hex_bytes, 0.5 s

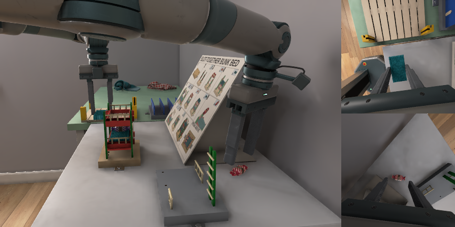R 160 235 579, -12 98 12, -72 0 -70, 72. L -250 215 939, 0 100 0, 99 0 14, 49. Base. Camera 1085, 0 23 97, 100 0 0

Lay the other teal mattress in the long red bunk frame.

8008008008008008006F93F193C546800800800A22800800800
